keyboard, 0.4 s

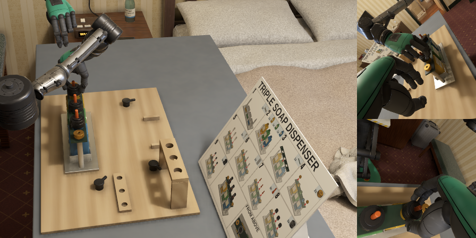R -264 753 1244, -1 100 1, -92 -1 39, 34, tips 15 22 124, 23 71 125, 6 71 125, -10 40 66, -22 39 60. L -327 701 1418, 18 96 -23, -37 28 89, 20, tips 15 -29 125, 24 -64 125, 6 -64 126, -10 -40 66, -21 -39 59. Base. Camera 902, 2 56 82, 100 -4 0

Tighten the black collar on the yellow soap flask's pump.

R> x19 thumb 1 4 -1 index 0 -1 0 middle 0 -2 -1 little 1 -1 -1 L> x1
